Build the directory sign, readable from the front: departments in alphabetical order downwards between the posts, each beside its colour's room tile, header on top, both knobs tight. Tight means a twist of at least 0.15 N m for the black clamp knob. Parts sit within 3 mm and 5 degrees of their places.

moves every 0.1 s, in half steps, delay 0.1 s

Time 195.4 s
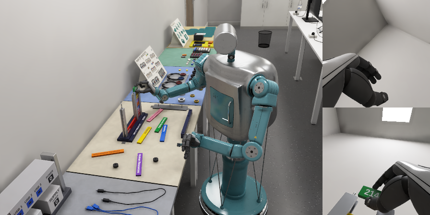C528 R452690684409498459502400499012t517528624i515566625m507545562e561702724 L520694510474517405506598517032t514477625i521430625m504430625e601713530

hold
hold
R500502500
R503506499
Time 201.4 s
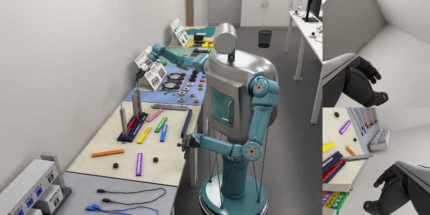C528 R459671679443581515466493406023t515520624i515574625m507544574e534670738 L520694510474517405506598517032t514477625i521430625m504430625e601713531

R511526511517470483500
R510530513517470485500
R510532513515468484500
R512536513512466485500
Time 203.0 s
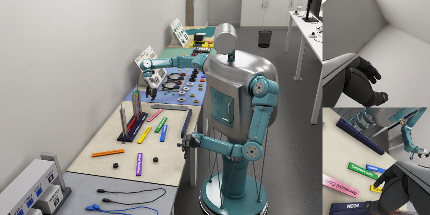C528 R472713690471595487565510425023t515520624i515574625m507544574e533668738 L520694510474518405506598517032t514477625i521430625m504430625e601713531

R521584519491464494500e481490495
R518582516490464494500e474490490
R516574513490470494500e468488488
R513556510493478497500
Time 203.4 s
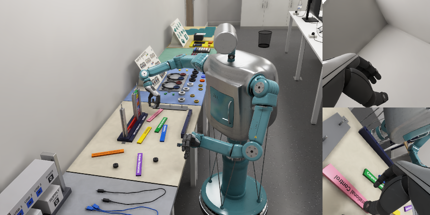C528 R477730693481594473583501444023t515520624i515574625m507544574e529667736 L520694510474517405506598517032t514477625i521430625m504430625e601713531

R509532506496488499500
hold
R500502500
hold
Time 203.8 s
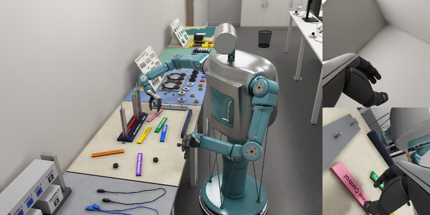C528 R478736694484594469587498450023t515520624i515574625m507544574e526666735 L520694510474517405506598517032t514477625i521430625m504430625e601713531

hold
R502510501
R502522501500498500500
R502532501
R500536500
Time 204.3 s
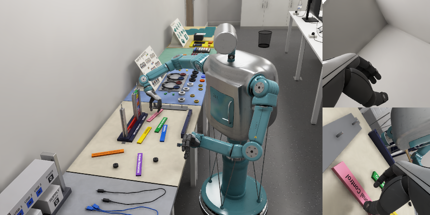C528 R479739694484594469587498451023t515520624i515574625m507544574e525667734 L520694510474517405506598517032t514477625i521430625m504430625e601713531

R502534501
R501528503e496510494
R502516501e499504497
hold
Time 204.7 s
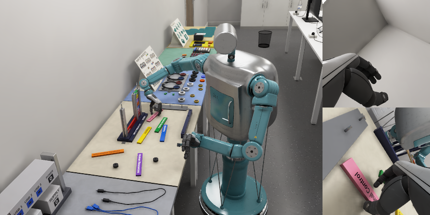C528 R479746694485594469587498451023t515520624i515574625m507544574e525672733 L520694510474517405506598517032t514477625i521430625m504430625e601713531

hold
hold
Rt500505500i500496500
hold
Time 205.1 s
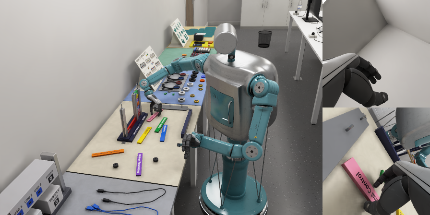C528 R479746694484594470587499451023t515520624i515574625m507544574e525672733 L520694510474517405506598517032t514477625i521430625m504430625e601713531

Ri500496500
Rt501504500i500495500
Rt501504500
Ri500495500
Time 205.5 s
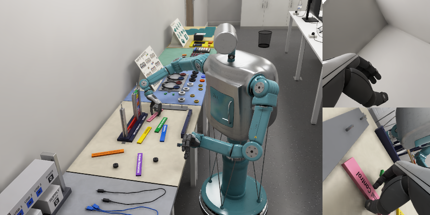C528 R479746694484594470587499451016t514524624i515568625m507544574e525672733 L520694510474517405506598517032t514477625i521430625m504430625e601713531

Rt501504500i500495500
Rt501504500i500495500
Ri501496499
Rt502511498i502490497m500500498
R500504500t503518495i503483494m500500497
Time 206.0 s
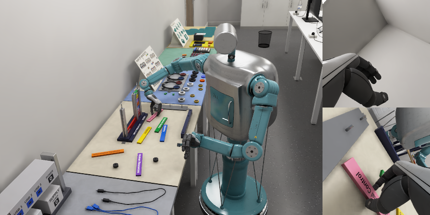C528 R479746694484594469587499451013t514526625i515565626m507544574e525672733 L520694510474517405506598517032t514477625i521430625m504430625e601713531

Rt503520494i503482494m500500497
R500496500t503521494i503481494m500500497
R502482501m500500497
R500462500501500503500t503517495i502484495m500500497
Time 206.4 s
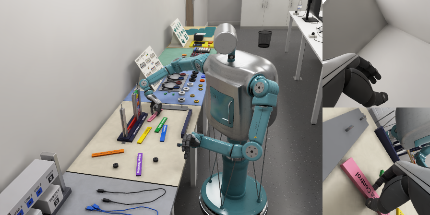C528 R479745694484594469587499451011t514527624i516564625m507544570e525672733 L520694510474517405506598517032t514477625i521430625m504430625e601713531

R497448501t502511497i500490497m500500497
R494440498503498510500t502510497m500500497e513468516
R487438495507496520500t502512497i501488497m500500497e532500517
R483436493511496528500t502515496i502487496m500500497
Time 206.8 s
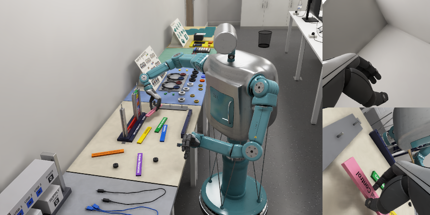C528 R478734694479594471588505452012t515527624i515564625m507544566e526664736 L520694510474517405506598517032t514477625i521430625m504430625e601713531

R478436489513496533500t501517496i502485495
R476436480515496534500t501518495i502483494m500501498
R476440467514496536500t502520494i503481493
R476446458514496536500
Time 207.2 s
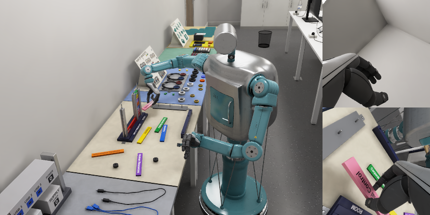C528 R472720691458588479585530456012t515527624i515564625m507545563e533667738 L520694510474517405506598517032t514477625i521430625m504430625e601713531

R475452454514494536500t502520494
R476456447514494536500
R477460444514494536500
R478462442514496536500
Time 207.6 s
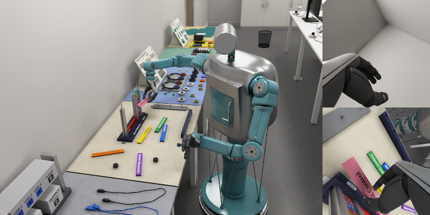C528 R467710681437576486575556464012t515527624i515564625m507545563e531665738 L520694510474517405506598517032t514477625i521430625m504430625e601713531

R477466439512496535500
R477470437512494535500
R477472437514494536500
R479472440514494536500
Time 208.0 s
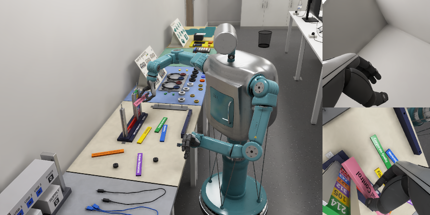C528 R461702668419558491558577473012t515527624i515564625m507545563e523657735 L520694510474517405506598517032t514477625i521430625m504430625e601713531

R479474444515494534500
R480476447515496534500
R480478451514496536500
R481478456514494536500e455458446
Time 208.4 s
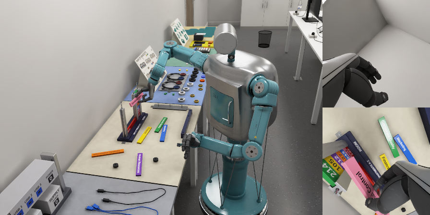C528 R456696656407536493537592484012t515527624i515564625m507545563e512641727 L520694510474517405506598517032t514477625i521430625m504430625e601713531

R482478465514494536500
R481478473512494535500
R481476482512494535500t501517495i503484495
R482480491512496530500t500511497i502490497
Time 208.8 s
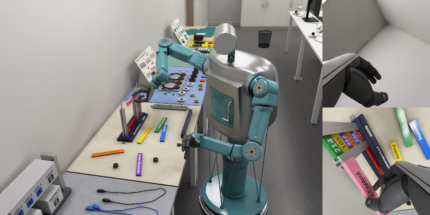C528 R452690649401512491513599495012t515527624i515564625m507545563e503633716 L520694510474517405506598517032t514477625i521430625m504430625e601713531

R474494500508498518500t499509498i501492498
R467504508t500509498
R468508509
R476508508
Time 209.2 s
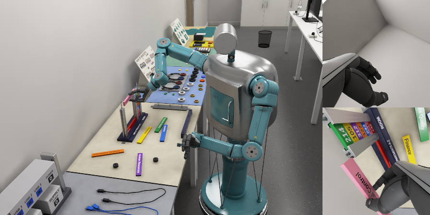C528 R446689649400501490501600499012t513527624i515565625m507545563e501632713 L520694510474517405506598517032t514477625i521430625m504430625e601713530

hold
Rt502511498i502488497
Rt502513497i502486496
Rt502515496i502484495
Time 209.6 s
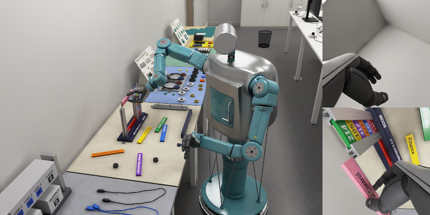C528 R443690649401501490501600499012t514527624i515565626m507545563e501633713 L520694510474517405506598517032t514477625i521430625m504430625e601713530

Rt502518495i503482494
R500502500t502520494i503480493
R501506498
R501508498t502519494
